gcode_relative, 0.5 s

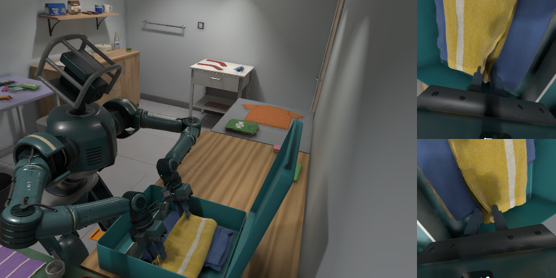R 472 -195 857, 42 2 -91, 91 0 42, 27. L 463 23 856, 41 -3 -91, -91 0 -41, 18. Base. Camera 812 -827 1646, -28 85 -45, 93 35 9

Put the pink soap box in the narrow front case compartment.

T1 G91 G1 X-17.8 Y-0.1 Z5.2 A0.1 B8.4 C-0.1 S39.2
T2 G91 G1 X-16.7 Y0.0 Z5.8 A-0.2 B7.9 C0.0 S38.8
